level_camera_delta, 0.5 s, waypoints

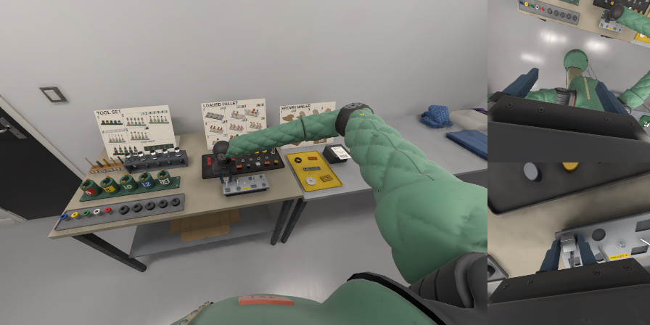R -90 682 542, 0 100 0, 98 0 18, 34. L -318 -130 225, 0 100 0, 98 0 17, 110. Base. Head -10 45. Camera 740, 0 71 70, 100 0 0

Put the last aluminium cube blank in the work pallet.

R553475545500493500504 L500500499 B500500500
